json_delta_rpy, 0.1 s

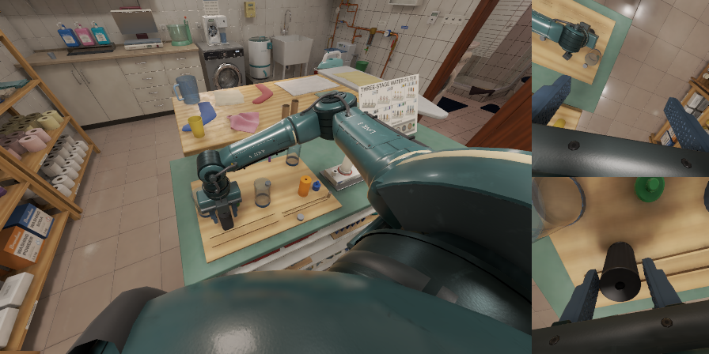R 422 -114 72, 0 1 -100, -21 -98 -1, 51. L 416 29 569, 0 0 -100, 0 100 0, 110. Base. Head -34 46. Camera 96 -46 563, 57 -39 -72, -57 -82 0

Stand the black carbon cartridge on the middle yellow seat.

{"right": {"grip": 0.30}}
